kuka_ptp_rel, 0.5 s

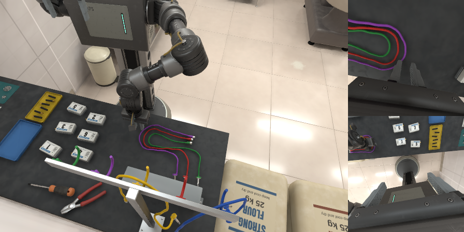R joints 161 10 -102 107 -62 66 -162, 314 -43 466, 0 0 -100, 0 -100 0, 110. L joints 103 25 -118 109 -65 4 -14, 489 193 49, 0 0 -100, -11 -99 0, 23. Torso joints 733. Base. Camera 953 410 879, -55 -6 -83, -14 99 2

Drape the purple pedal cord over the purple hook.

R: PTP_REL {A1 0.04, A2 0.09, A3 0.17, A4 0.16, A5 0.01, A6 -0.01, A7 0.19}
L: PTP_REL {A1 -4.06, A2 -1.35, A3 -1.22, A4 -5.52, A5 1.91, A6 -1.84, A7 -3.73}
